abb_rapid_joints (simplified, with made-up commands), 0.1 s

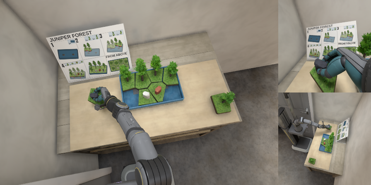R joints 30 36 41 104 -77 -13 106, 599 164 165, 15 78 -60, 98 -18 1, 20, tips 13 23 104, 18 55 106, 4 56 105. Torso joints 498. Base. Camera 260 -72 961, 37 1 -93, -15 -99 -7
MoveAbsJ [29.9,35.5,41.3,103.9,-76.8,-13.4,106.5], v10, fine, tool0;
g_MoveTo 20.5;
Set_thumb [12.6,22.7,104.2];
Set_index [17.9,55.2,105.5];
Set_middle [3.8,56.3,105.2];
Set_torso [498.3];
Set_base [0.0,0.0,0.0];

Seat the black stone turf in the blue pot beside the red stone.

MoveAbsJ [30.1,24.8,33.7,113.0,-53.2,-15.9,93.8], v500, fine, tool0;
g_MoveTo 5.6;
Set_thumb [17.6,46.7,96.2];
Set_index [17.0,40.0,100.3];
Set_middle [3.2,49.2,102.6];
